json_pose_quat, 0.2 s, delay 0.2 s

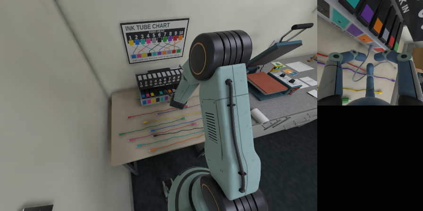R 558 -72 932, 67 -27 -69, -2 -94 35, 21, tips 0 -19 132, 16 9 132, -16 9 132. Base. Head -14 52. Camera 43 191 1556, 60 -15 -78, -25 -97 0
{"arm": {"position": [0.558, -0.072, 0.932], "rotation": [0.167, 0.919, 0.054, 0.354], "gripper": 0.021, "thumb": [0.000, -0.019, 0.132], "index": [0.016, 0.009, 0.132], "middle": [-0.016, 0.009, 0.132]}, "base": [0.000, 0.000, 0.000], "head": [-0.251, 0.899]}

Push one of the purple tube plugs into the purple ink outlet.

{"arm": {"position": [0.550, -0.040, 0.936], "rotation": [0.213, 0.923, -0.087, 0.309], "gripper": 0.022, "index": [0.017, 0.009, 0.132], "middle": [-0.017, 0.010, 0.132]}}
